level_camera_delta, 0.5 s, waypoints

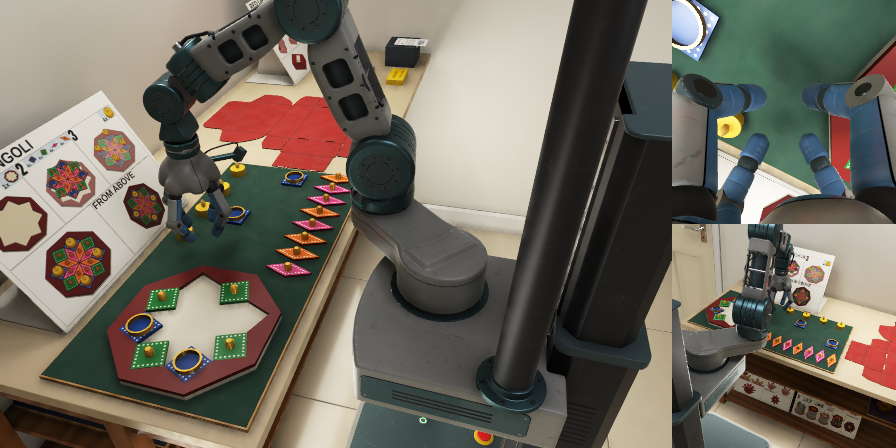R -285 586 814, 0 100 0, -42 0 -91, 50, tips 0 -34 157, 35 0 158, 0 35 158, -34 0 158. Base. Camera 665, -2 59 81, 100 4 0

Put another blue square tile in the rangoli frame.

R539514619500484500499t500500500i500500500m500500500r500500500 B500500500
